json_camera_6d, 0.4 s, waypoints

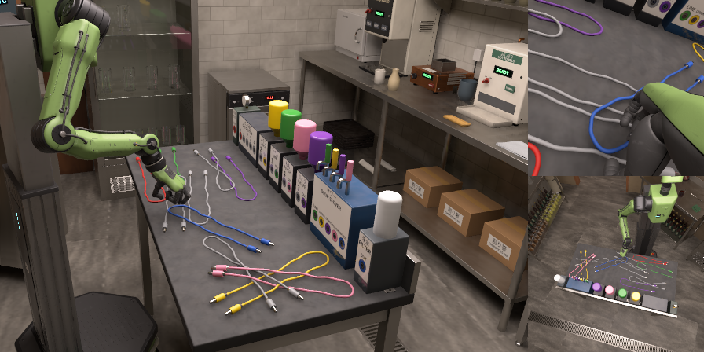R -309 86 1685, -25 83 51, 96 28 1, 29, tips 16 17 107, 16 78 108, 7 43 74, -10 40 66. Base. Camera 845, 4 -90 -42
{"arm": {"position": [-0.309, 0.086, 1.685], "rotation": [0.130, -0.489, 0.863, 0.960, 0.279, 0.013], "gripper": 0.029, "thumb": [0.016, 0.017, 0.107], "index": [0.016, 0.078, 0.108], "middle": [0.007, 0.043, 0.074], "ring": [-0.010, 0.040, 0.066]}, "base": [0.000, 0.000, 0.000]}

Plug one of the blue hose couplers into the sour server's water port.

{"arm": {"position": [-0.306, -0.003, 1.644], "rotation": [0.126, -0.478, 0.869, 0.973, 0.232, -0.013], "gripper": 0.029, "thumb": [0.016, 0.017, 0.108], "index": [0.016, 0.077, 0.107], "middle": [0.007, 0.044, 0.074], "ring": [-0.010, 0.040, 0.066]}, "base": [0.000, 0.000, 0.000]}
